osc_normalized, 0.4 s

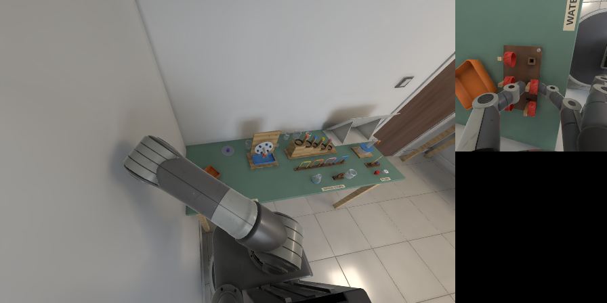R 406 165 50, 22 -17 -96, -98 -5 -22, 18, tips 0 -23 176, 30 121 160, 0 19 178, -30 121 160. Base. Camera 15 146 998, 61 -9 -79, -14 -99 0

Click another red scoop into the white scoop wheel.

[0.015, 0.001, 0.003, 0.000, 0.000, 0.000, 0.94, 0.000, 0.021, 0.000, 0.000, 0.000, 0.000, 0.000, -0.043, -0.008, 0.000, 0.000, 0.000, 0.000, 0.000, 0.000]
